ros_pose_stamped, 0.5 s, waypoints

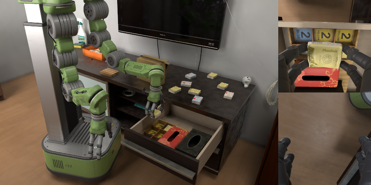R 319 -416 544, 0 0 -100, 0 100 0, 126, tips 18 -74 147, 18 74 147, -18 74 147, -18 -74 147. L 490 -18 495, 0 0 -100, 38 93 0, 64, tips 18 40 147, 18 -40 147, -18 -39 147, -18 39 147. Base. Camera 687 -1204 1271, -21 86 -47, 97 24 0
right_pose: {position: {x: 0.3185, y: -0.4156, z: 0.5443}, orientation: {x: 0.000, y: -1.000, z: -0.001, w: 0.001}}
right_gripper: {position: 0.1261}
right_thumb: {thumb_x: 0.0184, thumb_y: -0.0738, thumb_z: 0.1467}
right_index: {index_x: 0.0184, index_y: 0.0737, index_z: 0.1467}
right_middle: {middle_x: -0.0184, middle_y: 0.0737, middle_z: 0.1467}
right_ring: {ring_x: -0.0184, ring_y: -0.0737, ring_z: 0.1467}
left_pose: {position: {x: 0.4900, y: -0.0177, z: 0.4952}, orientation: {x: -0.193, y: -0.981, z: -0.001, w: 0.002}}
left_gripper: {position: 0.0637}
left_thumb: {thumb_x: 0.0184, thumb_y: 0.0399, thumb_z: 0.1469}
left_index: {index_x: 0.0184, index_y: -0.0398, index_z: 0.1468}
left_middle: {middle_x: -0.0184, middle_y: -0.0392, middle_z: 0.1465}
left_ring: {ring_x: -0.0184, ring_y: 0.0390, ring_z: 0.1468}
base: {forward: 0.0000, left: 0.0000, turn_left: 0.000}

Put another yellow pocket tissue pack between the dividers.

right_pose: {position: {x: 0.3185, y: -0.4155, z: 0.5444}, orientation: {x: 0.000, y: -1.000, z: 0.000, w: 0.000}}
left_pose: {position: {x: 0.4888, y: -0.0206, z: 0.4930}, orientation: {x: -0.194, y: -0.981, z: 0.002, w: 0.001}}
left_gripper: {position: 0.0607}
left_thumb: {thumb_x: 0.0183, thumb_y: 0.0391, thumb_z: 0.1468}
left_index: {index_x: 0.0184, index_y: -0.0379, index_z: 0.1467}
left_middle: {middle_x: -0.0184, middle_y: -0.0374, middle_z: 0.1463}
left_ring: {ring_x: -0.0184, ring_y: 0.0377, ring_z: 0.1466}
base: {forward: -0.0004, left: 0.0003, turn_left: 0.000}
